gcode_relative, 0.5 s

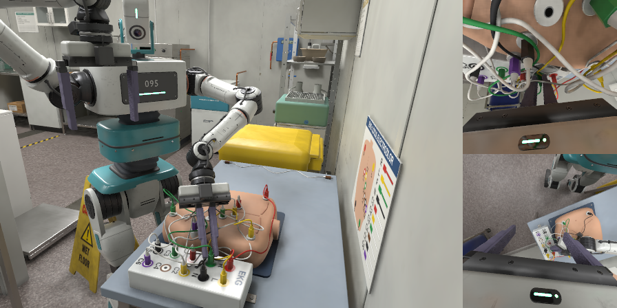R 368 -239 374, 0 0 -100, 0 100 0, 128. L 595 -110 76, 62 -35 -70, 49 87 0, 14. Base. Camera 1048 -482 538, -68 65 -34, 68 73 3

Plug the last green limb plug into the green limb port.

T2 G91 G1 X1.3 Y-4.9 Z13.5 A-1.3 B-1.1 C-0.6 S0.3
